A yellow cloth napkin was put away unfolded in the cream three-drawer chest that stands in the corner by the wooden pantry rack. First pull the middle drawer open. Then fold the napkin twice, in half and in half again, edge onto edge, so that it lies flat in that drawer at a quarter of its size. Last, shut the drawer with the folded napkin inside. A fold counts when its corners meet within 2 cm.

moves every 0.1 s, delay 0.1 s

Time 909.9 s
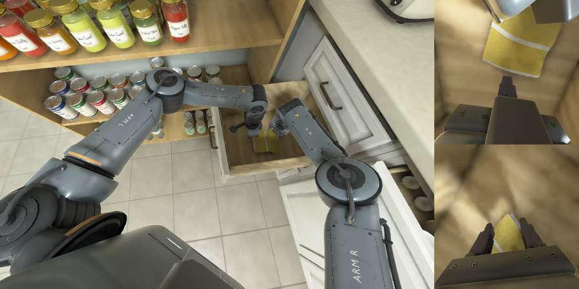C569 R579681340517596521577500436060e564582257 L541677329514599498511497401000e463582320 E531569

R499503501500502500500
R500504501500502500500
R500506501
R500508500
R500508500
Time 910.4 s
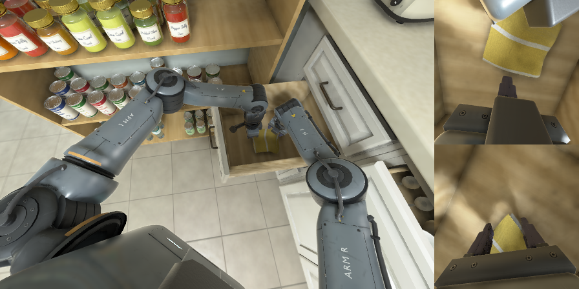C569 R579683340518596521575500434060e561586258 L541677329514599498511497401000e464582320 E531569

R500506500
hold
hold
hold
R500503499500501500490
hold
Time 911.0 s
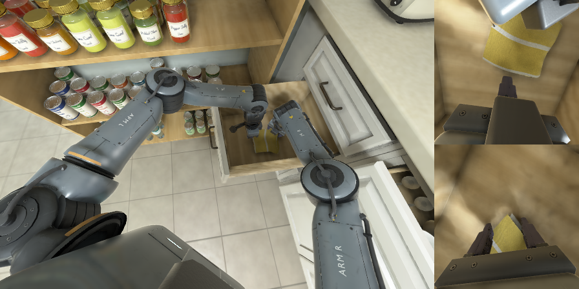C569 R579685340518596521575501434060e560587258 L541677329514599498511497401000e463582320 E531569

R500503499500501500500
R500503499500502500500
R500503498500502500500
R500503498500502500500
R500503498500502500500
